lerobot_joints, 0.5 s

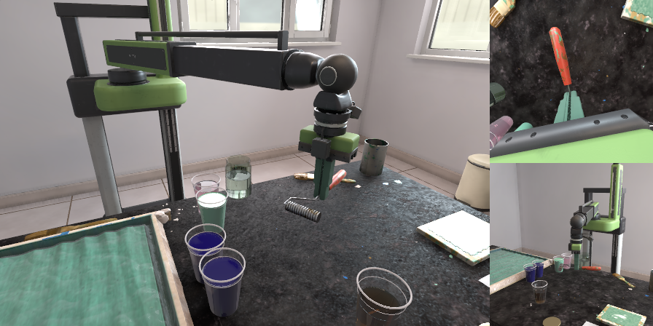R joints -22 367 0 -90 -96, 875 326 119, 0 0 -100, 89 46 0, 3. Torso joints 635. Camera 1306 -60 445, -83 38 -42, 41 91 0
{"j1.pos": -21.6, "j2.pos": 367.0, "j3.pos": -0.1, "j4.pos": -90.0, "j5.pos": -96.0, "grip.pos": 2, "t1.pos": 635.0}

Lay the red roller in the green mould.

{"j1.pos": -21.6, "j2.pos": 366.9, "j3.pos": -0.1, "j4.pos": -90.0, "j5.pos": -95.9, "grip.pos": 0, "t1.pos": 645.9}
